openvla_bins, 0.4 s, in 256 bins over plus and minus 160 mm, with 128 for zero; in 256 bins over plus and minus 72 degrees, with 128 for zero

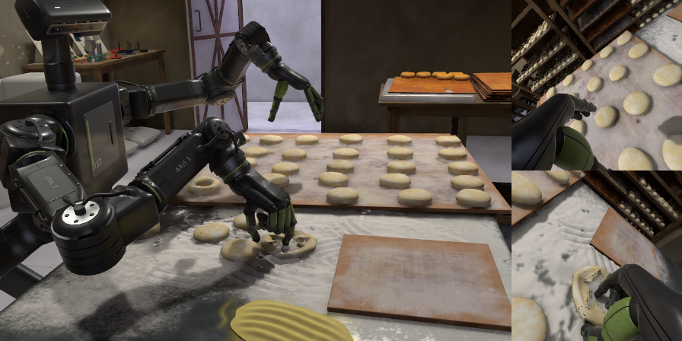R 29 128 983, 4 95 31, 95 6 -30, 26, tips 15 18 124, 15 76 125, 6 43 75, -10 40 66, -21 39 59. L 99 -135 1299, 4 95 31, -99 0 11, 96, tips 15 12 123, 21 -106 124, 4 -106 125, -13 -107 122, -28 -104 102. Base. Camera 439, -4 -95 -31

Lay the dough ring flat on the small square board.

128 129 128 128 128 128 52 128 132 128 128 124 128 128 128 128 128 128 128 128 128 128 128 128 128 128 128 128 255 128 128 128 128 128 128 128 128 128 128 128 128 128 128 128 128 128 128
